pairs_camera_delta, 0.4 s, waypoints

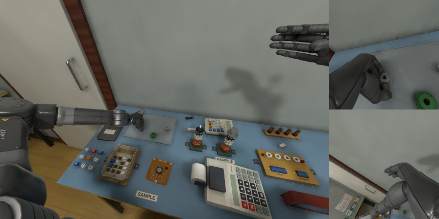R 264 -143 249, -98 -7 16, 17 -64 75, 96, tips 15 -12 123, 21 106 124, 4 106 125, -13 107 122, -28 104 102. L -126 99 746, 37 69 62, 7 65 -76, 16, tips 17 -25 106, 17 -69 108, 6 -43 74, -10 -40 66, -22 -39 60. Camera 566, -2 -76 -66

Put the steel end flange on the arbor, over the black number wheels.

R: position x=+0 y=+0 z=+0 rotation rx=+0.1 ry=+0.0 rz=+0.0 | L: position x=+1 y=+0 z=+0 rotation rx=+0.0 ry=+0.1 rz=-0.1 grip=-10 thumb thumb_x=+1 thumb_y=-8 thumb_z=+0 index index_x=+2 index_y=+8 index_z=+0 middle middle_x=+0 middle_y=+0 middle_z=+0 ring ring_x=+0 ring_y=+0 ring_z=+0 little little_x=+0 little_y=+0 little_z=+0
